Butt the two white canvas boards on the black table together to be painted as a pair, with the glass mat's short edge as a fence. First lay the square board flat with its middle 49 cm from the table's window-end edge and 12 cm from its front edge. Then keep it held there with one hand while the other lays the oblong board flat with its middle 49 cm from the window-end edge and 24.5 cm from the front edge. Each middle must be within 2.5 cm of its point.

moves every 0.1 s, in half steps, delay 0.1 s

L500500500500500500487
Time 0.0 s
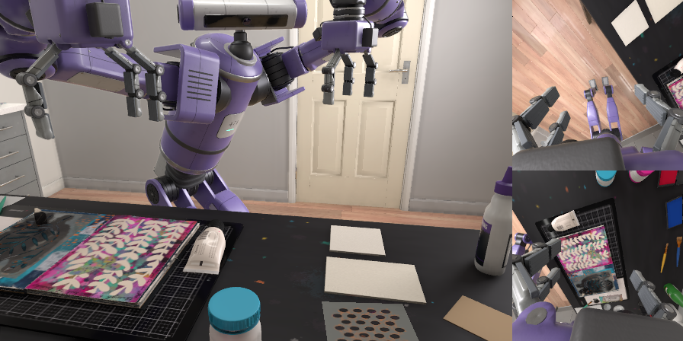C519 R448527374500600500436500423128e396502429 L550533460500600500436500423128e593487531

R501502504 L500504494498504500500
R501506511500498500500 L499510485493508496500
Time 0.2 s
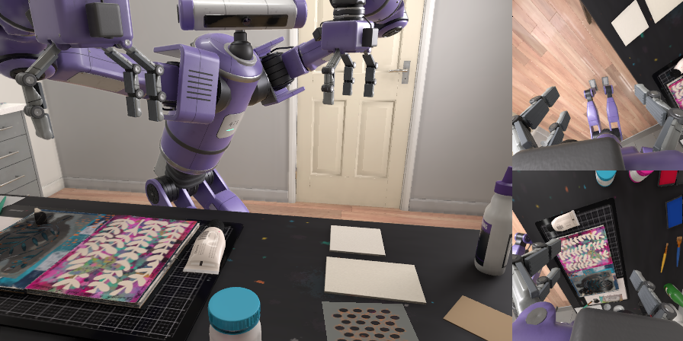C519 R448527374500600500436500423128e396502429 L550533460500600500436500423128e593487531

R502510519500496498500e486512507 L498518475489514493500
R502512527499496498500e481516510 L498526465485520492500
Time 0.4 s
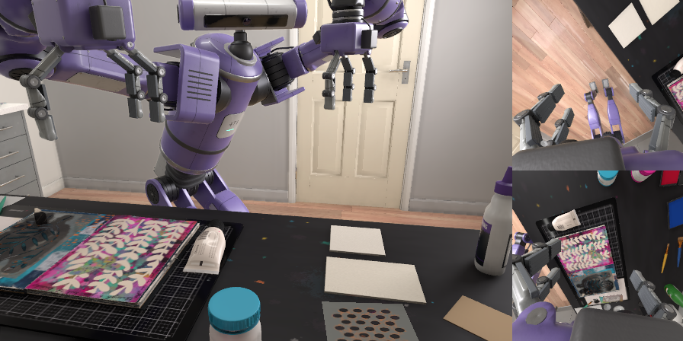C519 R448528376500600500437500423128e395502430 L550535458502600496432499426115e593488530

R503514532499496498500 L498532458482522491500
R504516534501494496500 L498534456480524489500
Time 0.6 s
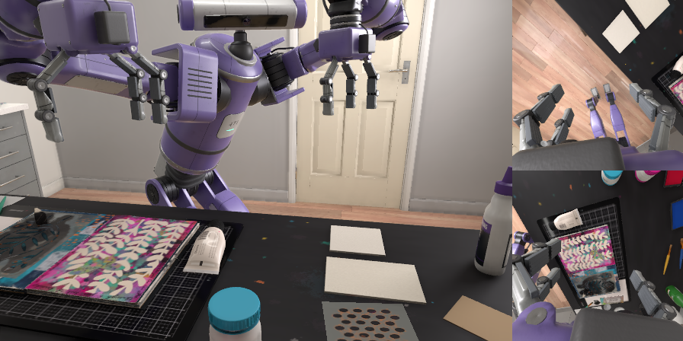C519 R448529379501600499438500422128e393504431 L549538453505599490426497432115e593489529

R503516536501494496500 L499534454478526488500
R502518535501494496500 L497536454478526488500
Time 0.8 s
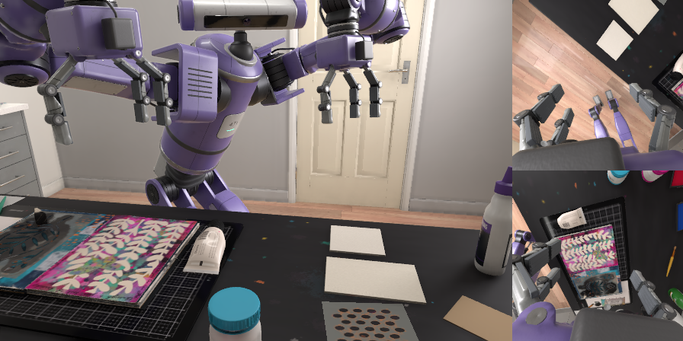C519 R449531383502600499440501420128e390505433 L549542448508598482420495440115e594491527

R503518536501494496500 L497538456478526488500
R503518536501494496500 L496538456478526488500
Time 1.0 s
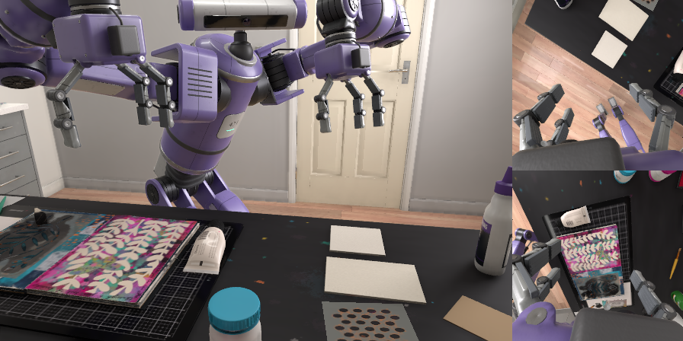C519 R449533387504600499441501419128e388506435 L549546443510596473414494449115e594494526

R503516536500494498500 L498538456478526488500
R502516535499494498500 L498538458478526488500e510526500
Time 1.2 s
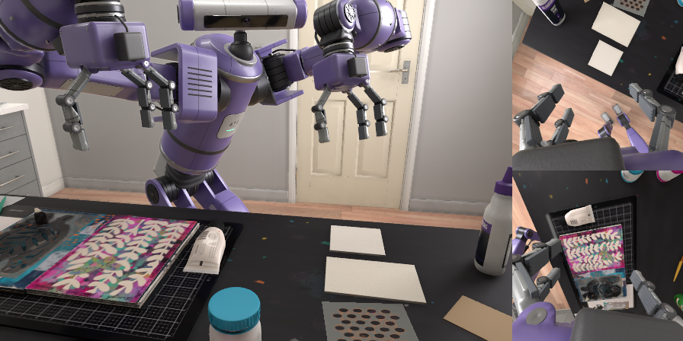C519 R450535391505600499443502418128e385507437 L549550438511593465409495459115e595497525

R503518536499494496500 L497538460478526488500e508524500
R503518536501496496500 L497538460478526488500
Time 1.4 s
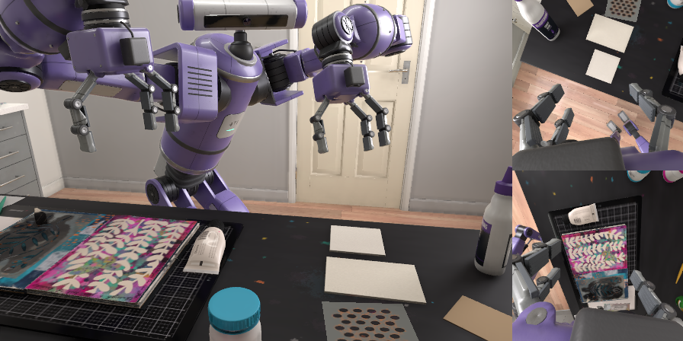C519 R450537395506600498445501416128e383508439 L548554433511589456405496469115e596500525

R503516536501496496500 L497540460480526491500
R504516534501494496500 L499542461480526491500
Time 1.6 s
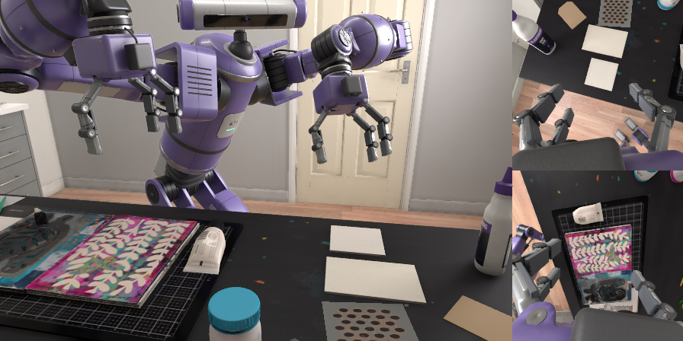C519 R450539399507600498447502416128e381509441 L548559429510585448402498479115e597503525

R503518536501494496500 L499540461478526488500
R503518536500494498500e482498524 L499540463478526488500
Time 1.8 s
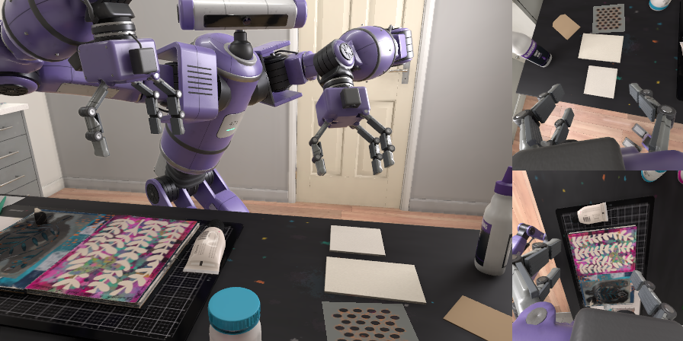C519 R451541403509600498449503414128e379510443 L548563424507580441401501489115e598508525

R502516535500494498500e484494525 L498542465478526488500
R503516536501494496500e484502523 L498540465478526490500
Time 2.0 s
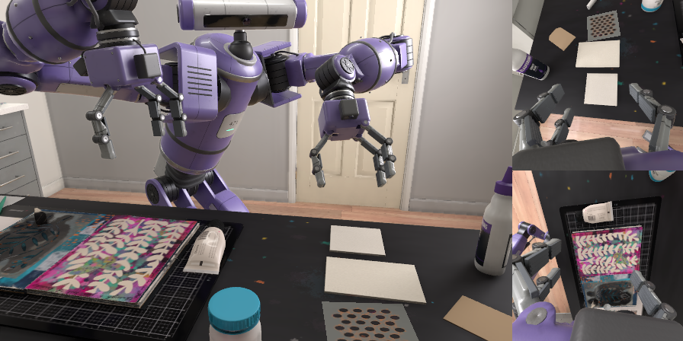C519 R451542406509600498450503413128e377511446 L548567421505576436400504497115e599513525

R504516534501494496500 L498540467480526491500
R502516532500494498500 L499538469480524489500
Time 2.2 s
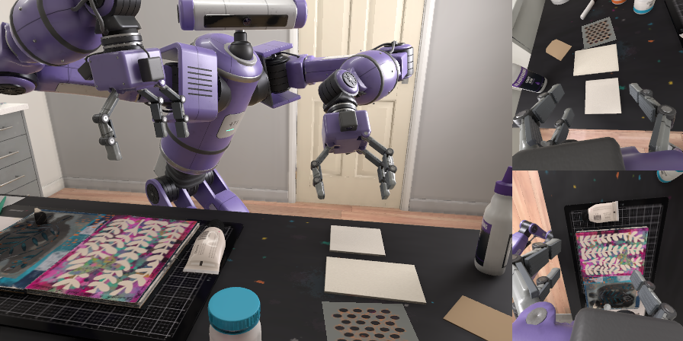C519 R451545411511599498453504412128e375511449 L547572416500569428401509509115e600518525

R502512527499496498500 L500532475483518492500
R501510521500498498500 L500526482487514495500
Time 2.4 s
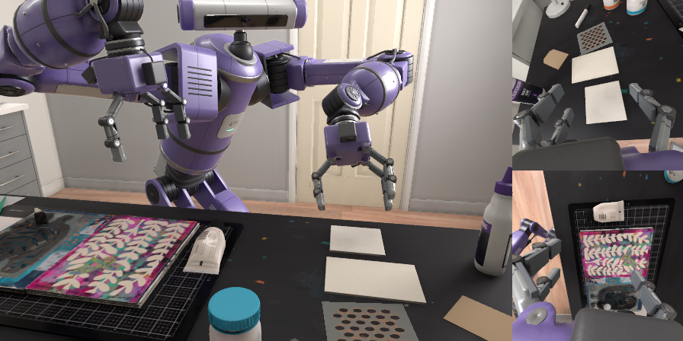C519 R452546414511599498455504411128e373512450 L547576413496564424403514517115e601523526

R501506513500498498500 L499516489491510496500
hold
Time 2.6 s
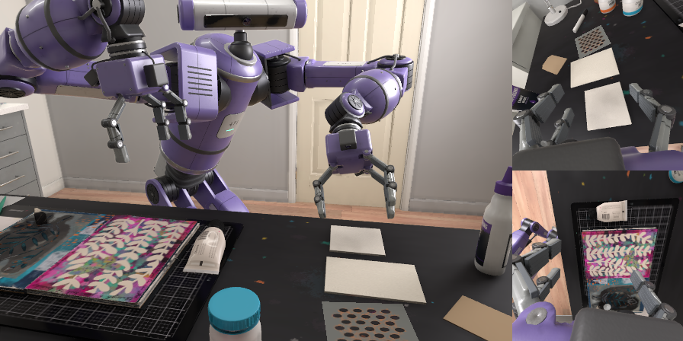C519 R452547416512599498455504411128e372513452 L547578412494562421403517520115e601527526

hold
L502502500
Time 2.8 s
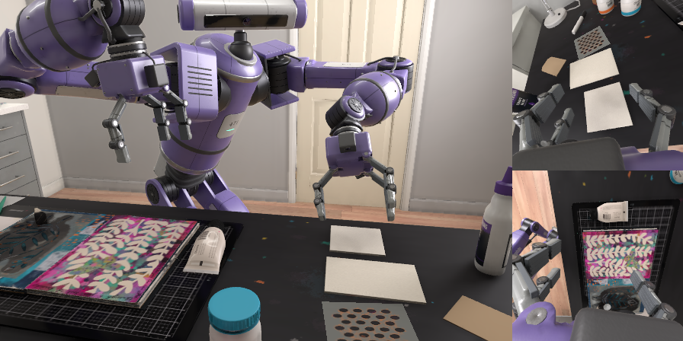C519 R452547417513599498456504410128e372513452 L547579411493560421404518522115e601528526

L504516499
L504528499
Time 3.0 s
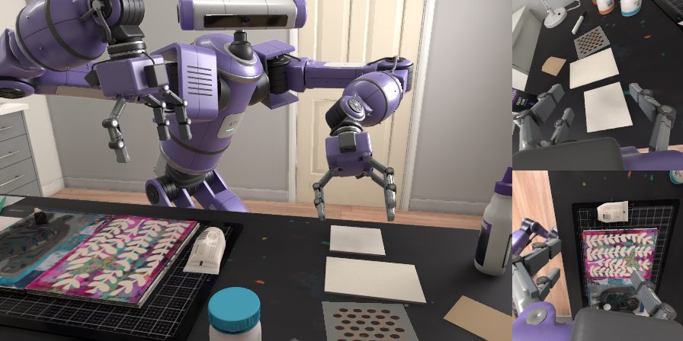C519 R452547417513599498456504410128e372513452 L547579411493560421404518522115e601528526

L502532499
L502528500
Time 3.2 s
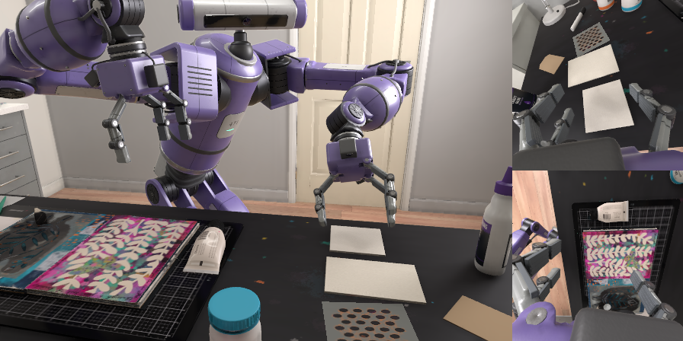C519 R452547417513599498456504410128e372513452 L547583411493560421404518522115e601530526

L502522500
L502518500
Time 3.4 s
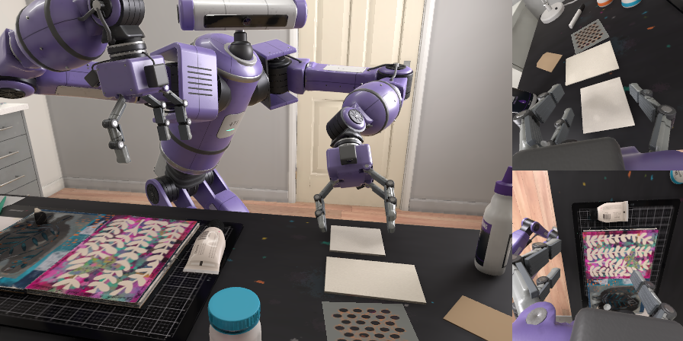C519 R452547417513599498456504410128e372513452 L547586411493560421404518522115e601533526

L500514500
L500514500
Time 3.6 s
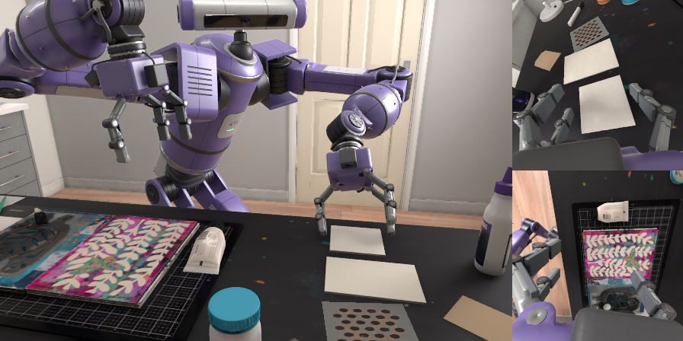C519 R452547417513599498456504410128e372513452 L548588411493560421404518522115e601534526

L500510500
hold
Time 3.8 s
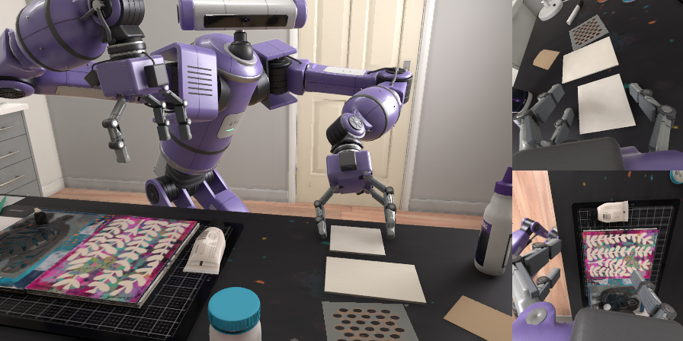C519 R452547417513599498456504411128e372513452 L547589411493560421404518522115e601535526

hold
L500502500500502500492
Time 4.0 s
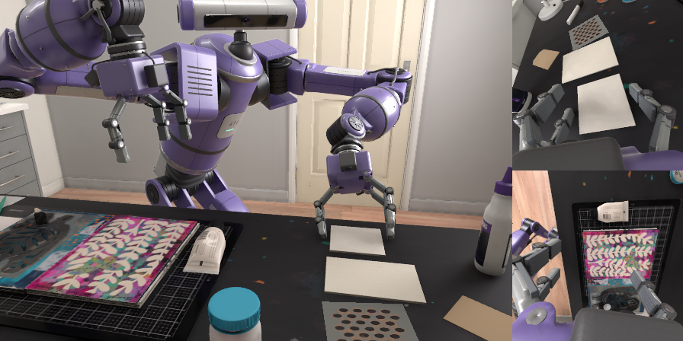C519 R452547417513599498456504410128e372513452 L547589411493560421404517521115e601536526

hold
hold
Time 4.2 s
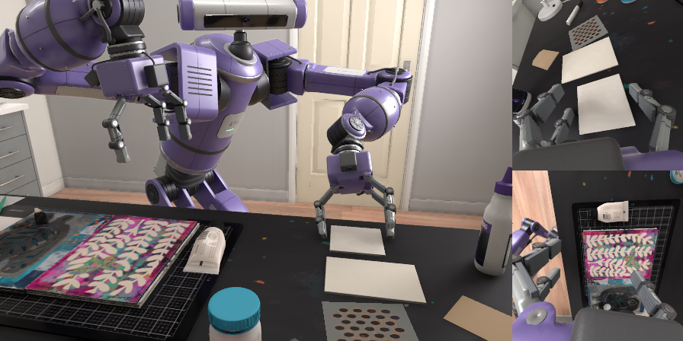C519 R452547417513599498456504410128e372513452 L547589411492560420404517522115e601535527

hold
L498504500
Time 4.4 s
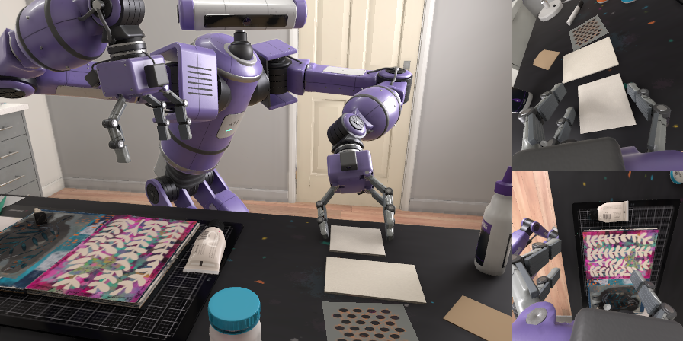C519 R452547417513599498456504410128e372513452 L548589411493560420404518522107e601535527

hold
L498504500502500500490
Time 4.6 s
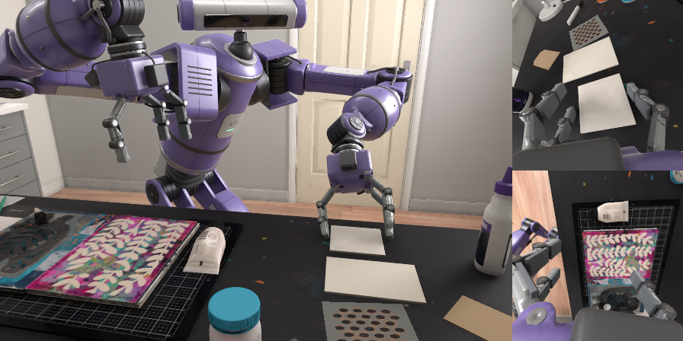C519 R452547417513599498456504410128e372513452 L548589411493560420404518522108e601535527

L498502501500500500490
L495502503500502500490
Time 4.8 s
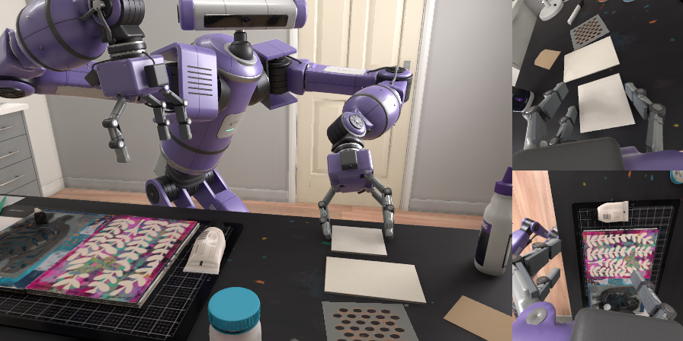C519 R452547417513599498456504410128e372513452 L549588411494561421404519521099e601535527

L493502504500502500500
hold
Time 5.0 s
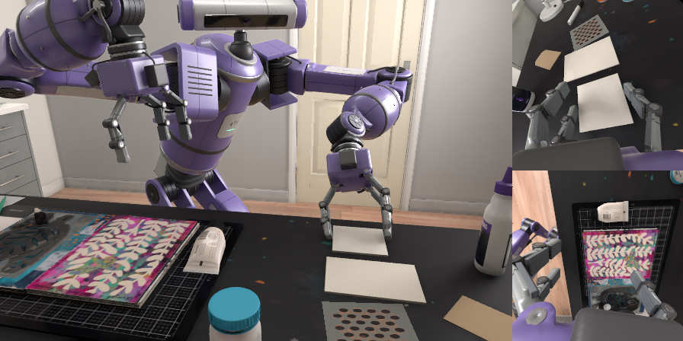C519 R452547417513599498456504411128e372513452 L548588412494560421404519522098e601535527

L499502504500500500500
R500500500 L500498502
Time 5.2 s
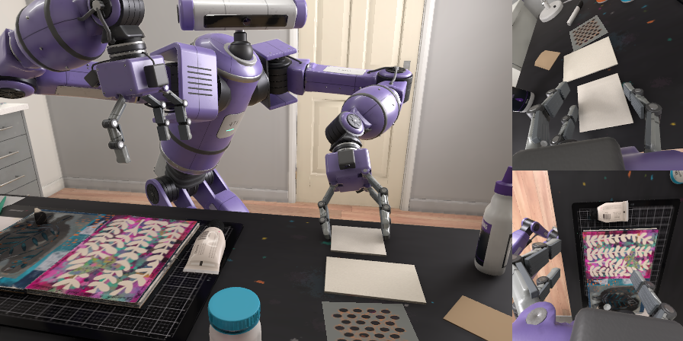C519 R452547417513599498456504411128e372513452 L547588412494560420404519522097e601535527

L500494502
L500486500
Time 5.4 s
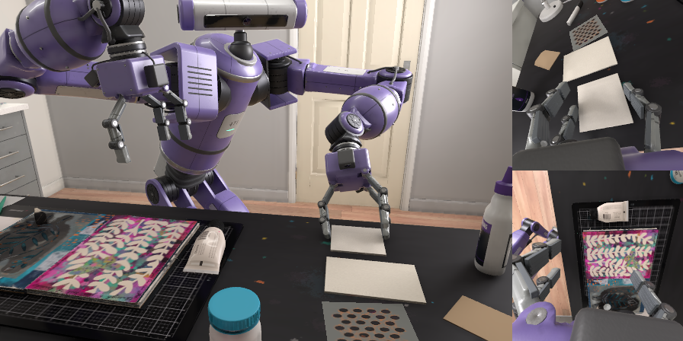C519 R452547417513599498456504410128e372513452 L547588412494560420404519522097e601535527

L500480500
L500484500
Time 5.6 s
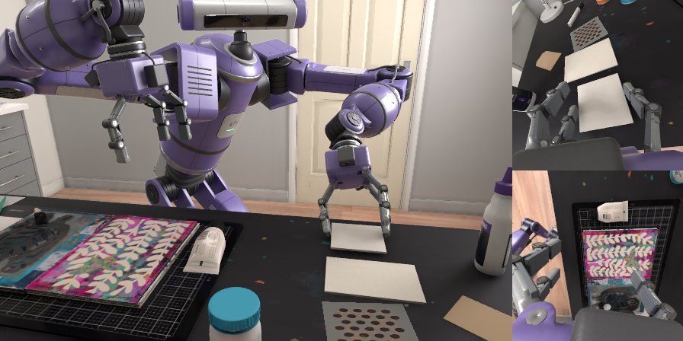C519 R452547417513599498456504410128e372513452 L547586412494560420404519522097e601534527

hold
hold
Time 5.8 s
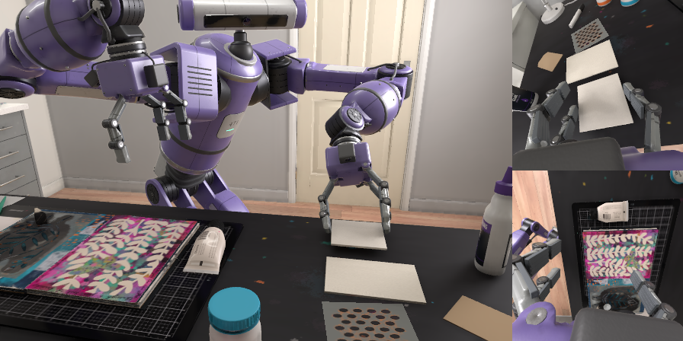C519 R452547417513599498456504410128e372513452 L548585412494560421404519522097e601532527

hold
R517504490500498500487 L484494500
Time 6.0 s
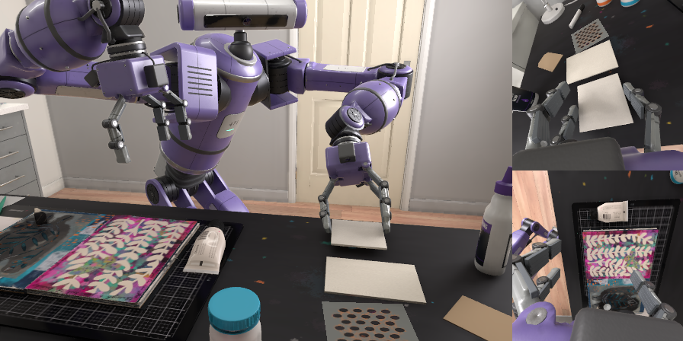C519 R452547417513599498456504411128e372513452 L548585412494560420404519522097e601532527

R538508479 L465492502500500498500
R558514465500498498500 L446494501
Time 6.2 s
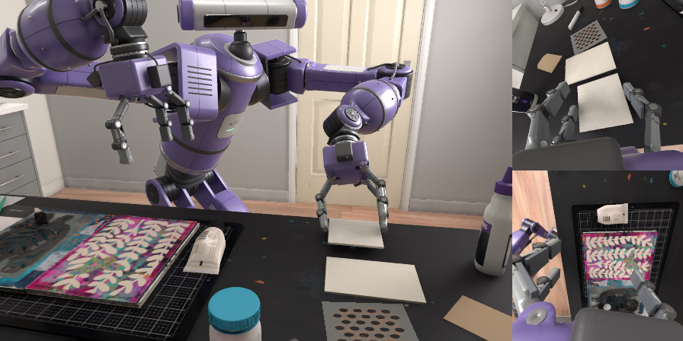C519 R455548415513599498456504410128e373513451 L545584412494560420404520522097e601532527

R573518456499496498500 L434498502e479506462
R582520452499496498500 L423500504e476506457
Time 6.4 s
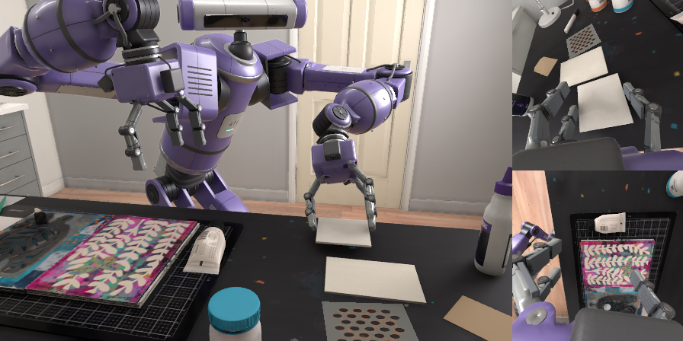C519 R460549412513599499457505410126e377511445 L540584413495561421405520522097e600533523

R589522450499496496500 L417500504
R593524451499494496500e569496437 L415500504
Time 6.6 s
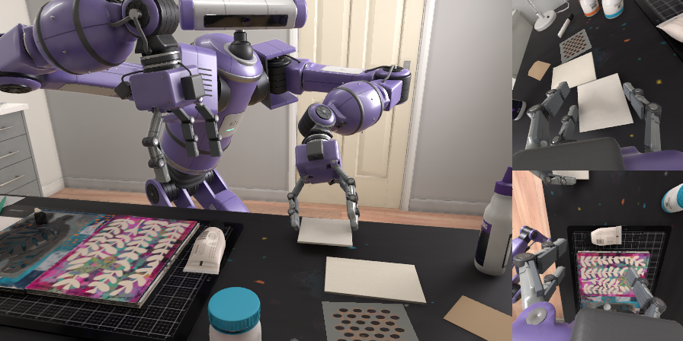C519 R471552405514599499459505409115e384509438 L530584413495561421405520522097e597533518

R594524451497494495500 L415500502
R594524453497494495500 L421500501
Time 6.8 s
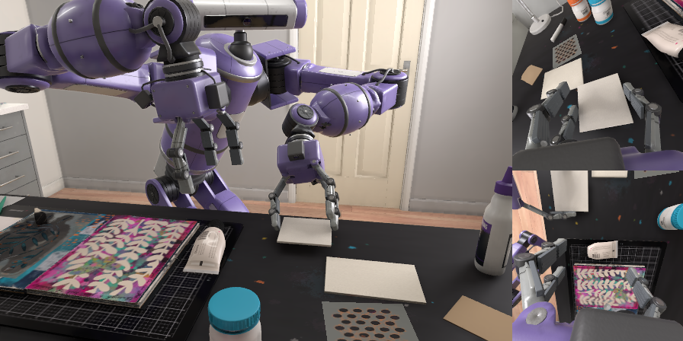C519 R481555400515599500461506408115e392508430 L520583413495561421405520522097e593535512

R594526453497494495500 L429500503
R595528456497494495500 L448506504
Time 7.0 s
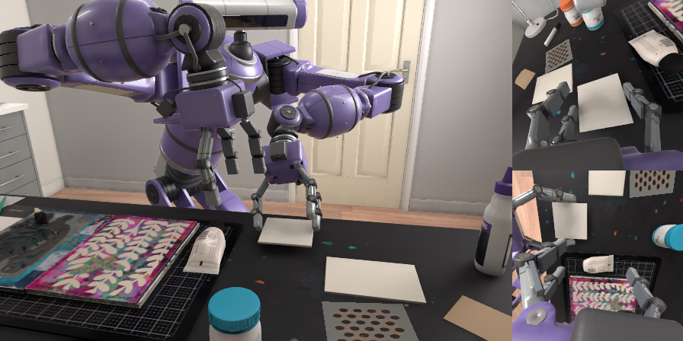C519 R492558395516599500463506407115e401507424 L511583414495561421405520522097e588537507

R595530458497494495500 L468512502
R596532462497494495500 L487516501
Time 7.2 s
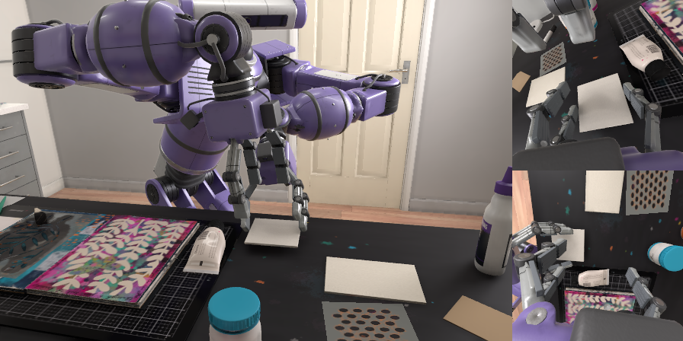C519 R502561390517599500465506406115e410505420 L506584414495561421405520522097e584538503

R597534464497492495500 L496516499
R596534468498492493500 L500514500
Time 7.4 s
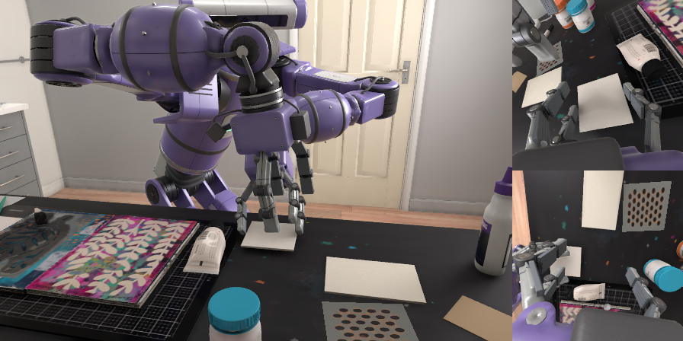C519 R513565386518598500468506406115e420504416 L505586414495561421405520522097e583539502

R596536470498494493500 L500512500
R595542474496492493500 L500508500
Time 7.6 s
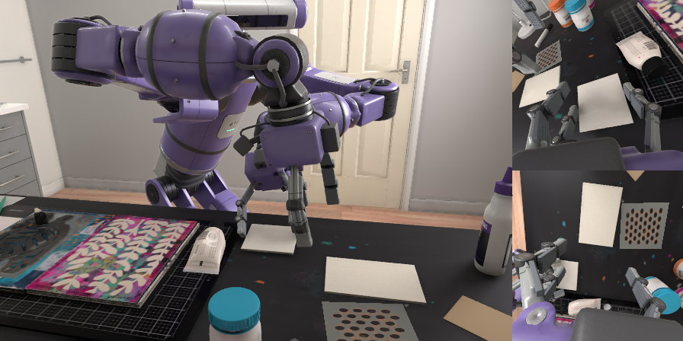C519 R524569382520598500471506405115e430504413 L505588414495561421405520522097e583540502

R595546482496490493500
R589544489497492495500e585502496 L500502500500500500500
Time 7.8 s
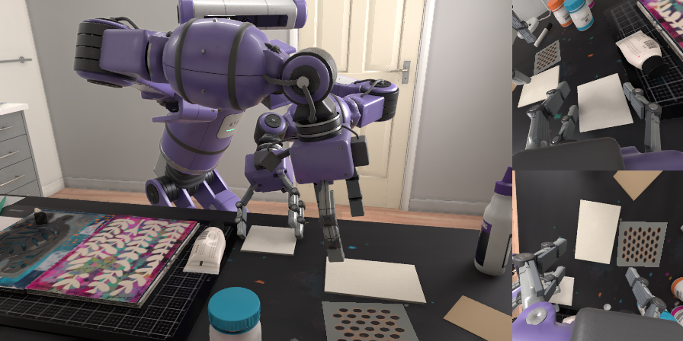C519 R534574380522598500474506404115e440504411 L505588414494560420404520522097e583541502

R580544495497494495500
R564536501
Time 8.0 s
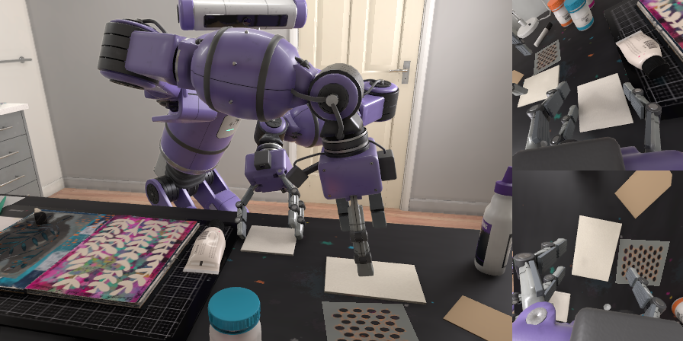C519 R544579379523597500477506403115e450505411 L505588414494560420404520522097e583541502

R542530504
R522514503
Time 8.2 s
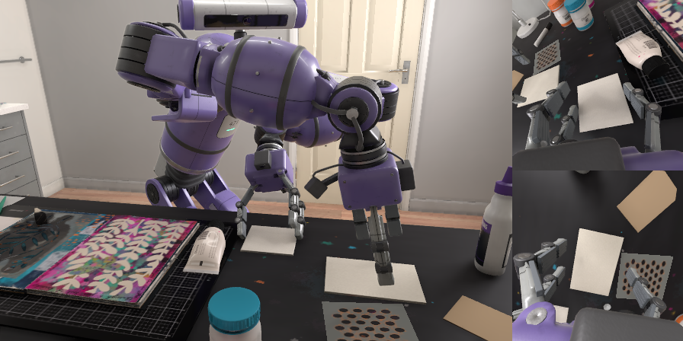C519 R550583379524597500478506403115e458506411 L505588414494560420404520522097e583541502

hold
hold
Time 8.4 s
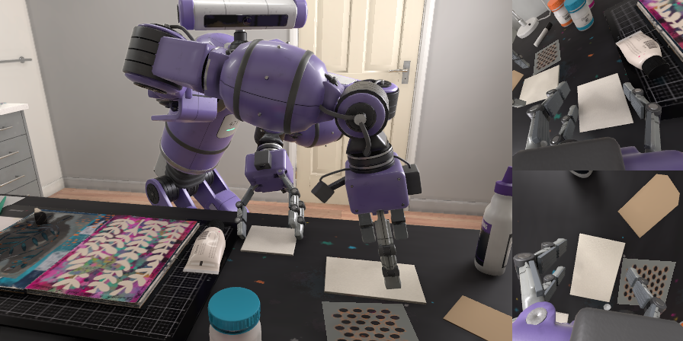C519 R552584380524597500478505403115e460507411 L505588414494560420404520522097e583541502

hold
R502514500
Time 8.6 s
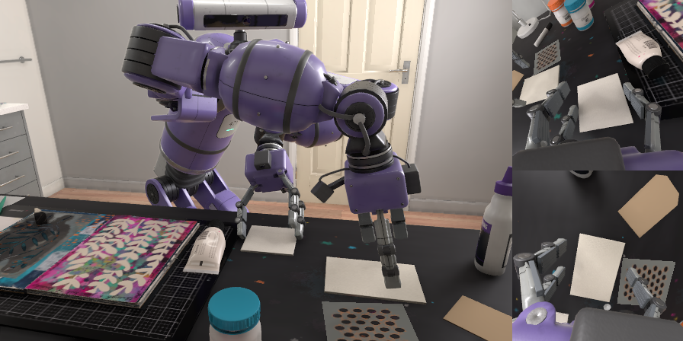C519 R552584380525597500478505403115e460507411 L505588414494560420404520522097e583541502

R500528502500498500500
R500530502
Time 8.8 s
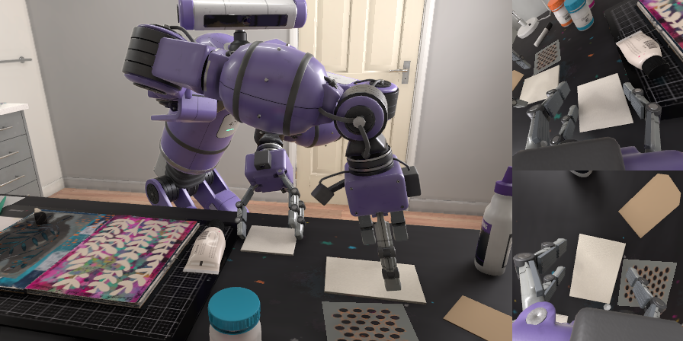C519 R552586380525597500478505403115e460507411 L505588414494560420404520522097e583541502

R500524500
R500522500
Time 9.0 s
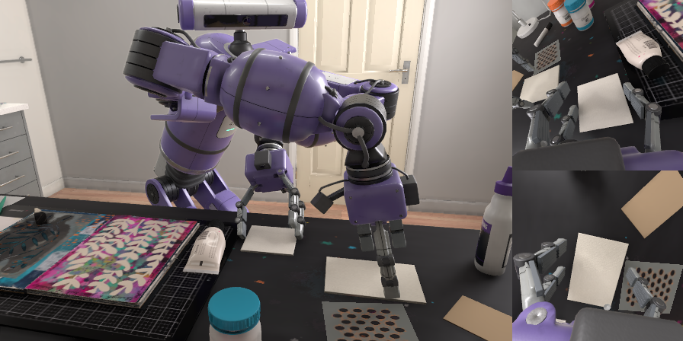C519 R552589380525597500479505402115e461508411 L505588414494560420404520522097e583541502

R500520500
hold
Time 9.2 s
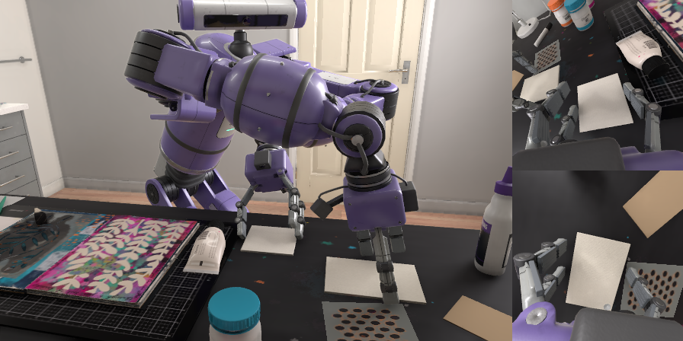C519 R552591380525597500479505402115e461509411 L505588414494560420404520522097e583541502

hold
hold
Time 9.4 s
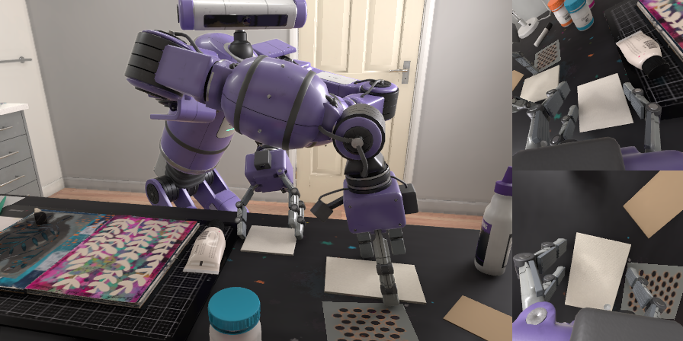C519 R552592380525597499478505402115e461509411 L505588414494560420404520522097e583541502

hold
R500502500502500500492
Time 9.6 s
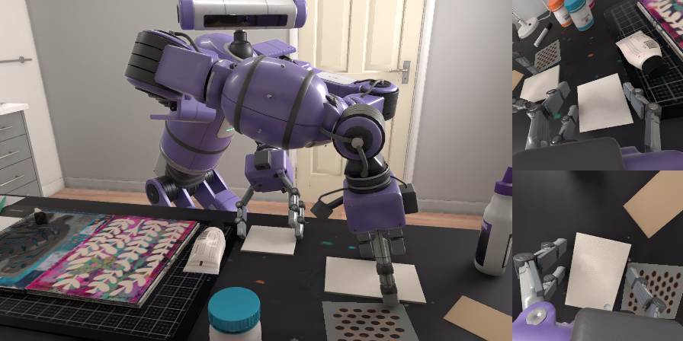C519 R552592380525597499478505402115e461509411 L505588414494560420404520522097e583541502

R500500500502500500478
R498498500
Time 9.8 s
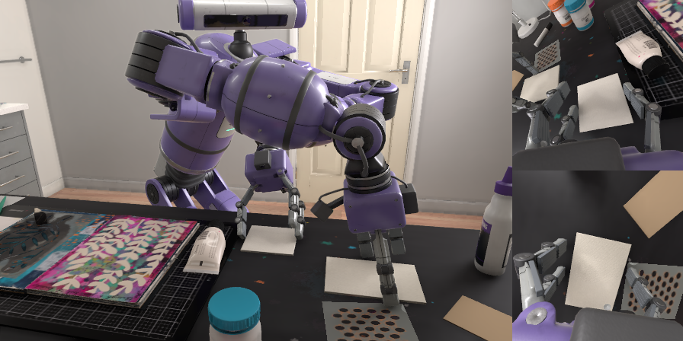C519 R552592380524597500479505402115e462509411 L505588414494560420404520522097e583541502

R498496500
R498494500
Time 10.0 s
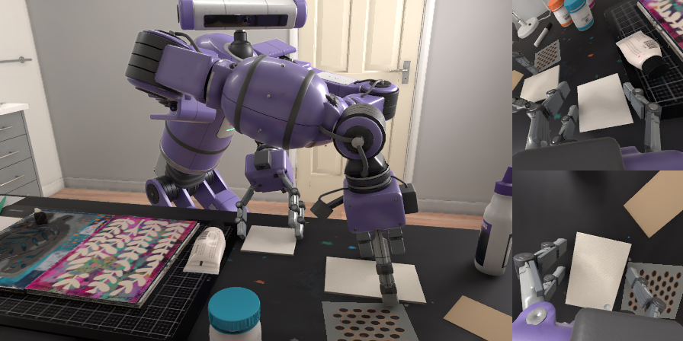C519 R552591380524597500478505402112e461509411 L505588414494560420404520522097e583541502

R500496500502500499500
hold
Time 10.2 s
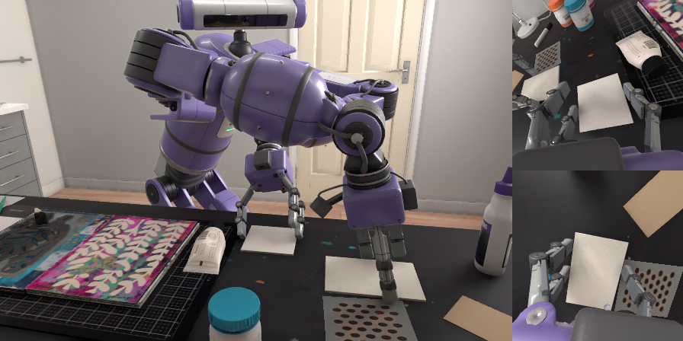C519 R552590380524597500478506403098e461509411 L505588414495560420404520522097e583541502

R500502498
R500496500
